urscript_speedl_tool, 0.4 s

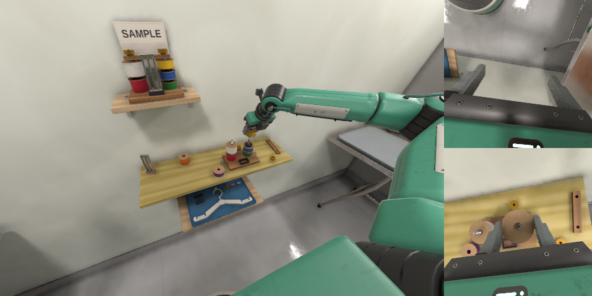R 132 356 579, -19 87 46, 93 1 37, 52. L -520 335 45, 0 100 0, -93 0 -36, 110. Base. Head -21 38. Camera 510, 0 62 78, 100 0 0

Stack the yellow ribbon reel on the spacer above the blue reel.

speedl(in_tool([-0.035, -0.006, 0.055, 0.00, 0.00, 0.00]), a=5) # right
rq_move(139) # right
speedl(in_tool([0.000, 0.000, 0.000, 0.00, 0.00, 0.00]), a=5) # left
rq_move(0) # left
set_base([0.000, 0.000, 0.000])
set_head([0.00, 0.00])
